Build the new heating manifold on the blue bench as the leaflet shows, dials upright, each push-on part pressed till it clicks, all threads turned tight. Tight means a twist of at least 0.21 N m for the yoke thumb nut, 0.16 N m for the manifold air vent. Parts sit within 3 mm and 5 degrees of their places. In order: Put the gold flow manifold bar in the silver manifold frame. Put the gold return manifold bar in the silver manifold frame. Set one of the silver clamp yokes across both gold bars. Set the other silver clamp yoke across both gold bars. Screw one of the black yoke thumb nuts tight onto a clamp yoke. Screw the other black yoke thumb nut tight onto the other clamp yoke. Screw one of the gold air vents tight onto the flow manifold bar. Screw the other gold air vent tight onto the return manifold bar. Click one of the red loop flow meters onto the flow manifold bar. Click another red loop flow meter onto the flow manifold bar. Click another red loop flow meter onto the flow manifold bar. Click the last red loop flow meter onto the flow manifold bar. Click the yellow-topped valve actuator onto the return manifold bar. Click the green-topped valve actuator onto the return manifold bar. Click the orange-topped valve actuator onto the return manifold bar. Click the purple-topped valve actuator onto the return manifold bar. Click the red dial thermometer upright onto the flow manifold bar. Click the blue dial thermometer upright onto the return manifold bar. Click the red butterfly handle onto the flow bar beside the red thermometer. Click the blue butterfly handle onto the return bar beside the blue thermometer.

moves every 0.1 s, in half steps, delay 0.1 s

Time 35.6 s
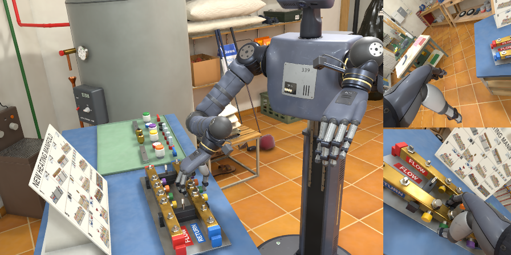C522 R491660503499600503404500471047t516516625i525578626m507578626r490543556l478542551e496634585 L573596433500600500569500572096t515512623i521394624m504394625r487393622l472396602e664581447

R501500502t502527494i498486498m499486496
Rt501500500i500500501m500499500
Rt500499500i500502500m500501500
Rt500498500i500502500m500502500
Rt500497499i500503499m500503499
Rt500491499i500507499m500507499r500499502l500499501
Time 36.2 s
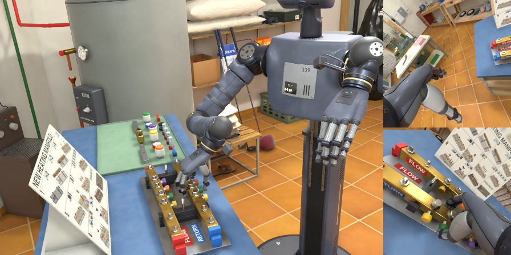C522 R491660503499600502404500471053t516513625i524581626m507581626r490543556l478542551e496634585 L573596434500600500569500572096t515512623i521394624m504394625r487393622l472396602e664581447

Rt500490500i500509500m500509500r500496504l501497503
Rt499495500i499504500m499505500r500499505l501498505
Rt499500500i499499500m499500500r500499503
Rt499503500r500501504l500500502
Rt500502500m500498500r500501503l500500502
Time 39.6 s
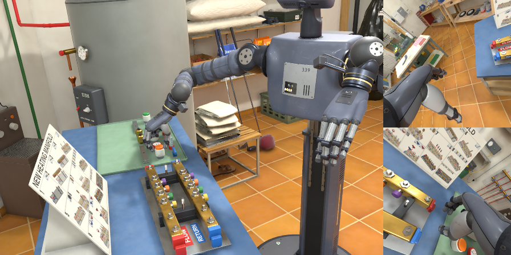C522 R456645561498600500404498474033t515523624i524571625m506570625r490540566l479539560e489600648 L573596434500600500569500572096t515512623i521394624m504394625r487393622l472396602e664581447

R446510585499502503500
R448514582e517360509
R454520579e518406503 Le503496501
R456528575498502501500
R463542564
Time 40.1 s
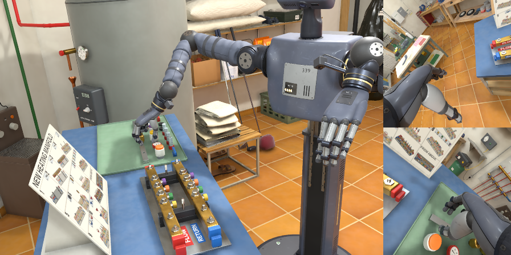C522 R442649584497600500403497475034t515522624i524571625m506571625r490540566l479539560e494563657 L573596433500600500570500572096t515512623i521394624m504394625r487393622l472396602e664581447

R472552547
R483550526
R493542511
R499524503
hold
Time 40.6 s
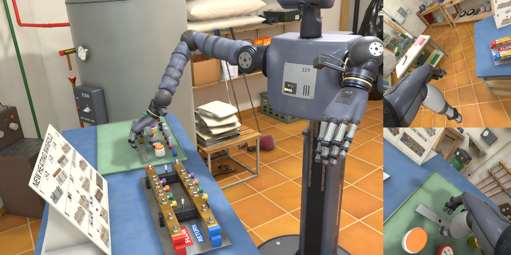C522 R436661595497600499403497475034t515522624i524571625m506571625r490540566l479539560e494565657 L573596434500600500569500572096t515512623i521394624m504394625r487393622l472396602e664580447

hold
hold
hold
R500510500
R502522499
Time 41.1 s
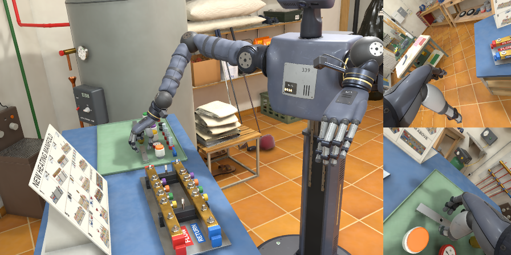C522 R436662595496600499403496475034t515522624i524571625m506571625r490540566l479539560e494566657 L573596434500600500569500572096t515512623i521394624m504394625r487393622l472396602e664580447

R500524500
R500520500
R500512500
hold
hold
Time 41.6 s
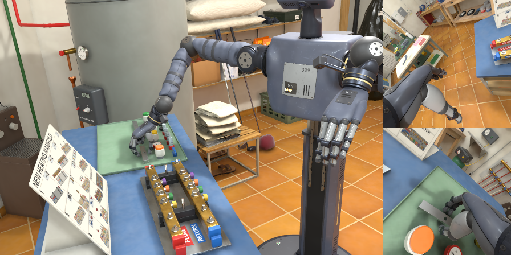C522 R436667594496600499403496475034t515522624i524571625m506571625r490540566l479539560e493571657 L573596434500600500569500572096t515512623i521394624m504394625r487393622l472396602e664580447

hold
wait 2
Re502504503
Rt500504500i500498500m500498500
Rt500506500i500496500m500495500
Rt500506500i500496500
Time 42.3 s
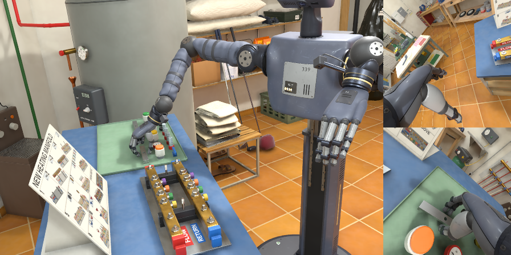C522 R436667594496600499403496476031t515524624i524570625m506570625r490540566l479539560e493572658 L573596434500600500569500572096t515512623i521394624m504394625r487393622l472396602e664580447

Rt500505500i500496500m500495500
Rt500505500i500496500m500495500
Ri500496500m500495500
Rt500499500i500496500m500500499
Rt500504499i500499500m500498499
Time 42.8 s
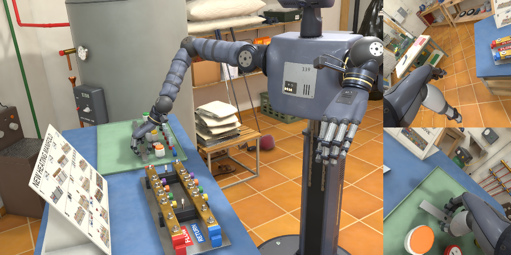C522 R436667594496600499403496475020t515529625i524564625m506564626r490540566l479539560e493572658 L573596434500600500569500572096t515512623i521394624m504394625r487393622l472396602e664580447

Rt501512497i499497499m500495498r500500499l500500498
Rt502520494i499494498m500491497r500500497
R500498500t502522493i498491497m500490496l501500497
R500482500m499489496r500500497
R502460499t502520493r500500497l501501497e510474506
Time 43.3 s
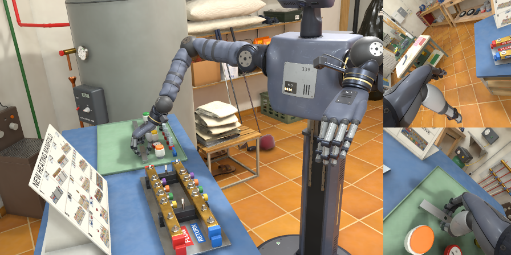C522 R436667595497600499403497476017t515532624i524564625m507563625r490540563l479539557e493572658 L573596434500600500569500572096t515512623i521394624m504394625r487393622l472396602e664580447

R504434491500496500500
R509414481500492500500i499490497r500500497l500500498
R518412457500484500500r500500497l500500498
R527428433499474498500
R533450418499466498500t501520493r500501498l500501498
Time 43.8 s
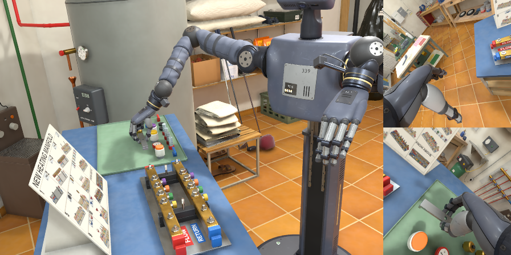C522 R440646586497600499407497464017t515532624i523564625m506563625r491540559l479540553e496560659 L573596434500600500569500572096t515512623i521394624m504394625r487393622l472396602e664581447

R535470410500462500500
R537488406500462500500
R537496406500462500500r499501499l500501499
R537500406500462500500e477634477
R535500407498462501500e480632458
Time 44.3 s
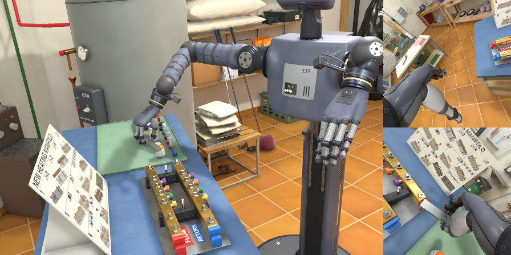C522 R449642563498600499423497437017t515532624i523564625m506563625r490541557l479541552e492577657 L573596434500600500569500572096t515512623i521394624m504394625r487393622l472396602e664581447

R536500404498462501500r500501499
R537502406500462500500
R539500405500462500500
R539500405498462501500
R538500408498462501500
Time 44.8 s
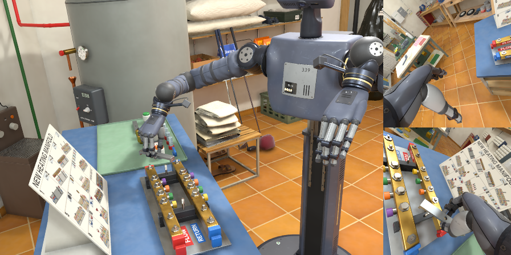C522 R459643537498600497450497414017t515532624i523564625m506563625r490542556l478541551e486607640 L573596434500600500569500572096t515512623i521394624m504394625r487393622l472396602e664580447

R537500409500462500500
R537500406499462498500
R537500406499462498500
R538500408498462501500
R538500408498464501500
